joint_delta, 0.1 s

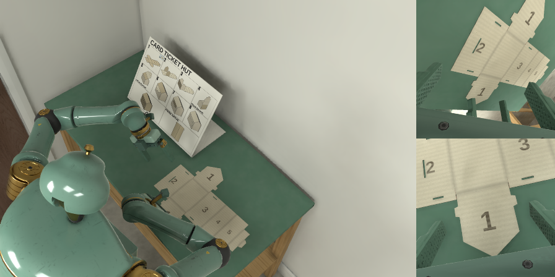R joints 66 10 -91 122 84 -148 -17, 388 2 46, 56 -5 -83, -7 -100 1, 110. L joints 71 48 -62 106 -114 85 -139, 500 137 118, 6 -54 -84, 25 -80 54, 110. Torso joints 274. Base. Camera -84 -545 1483, 46 36 -81, 66 -75 4

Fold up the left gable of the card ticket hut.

R499500500499497502497500 L531477426488516475418500 B500500500
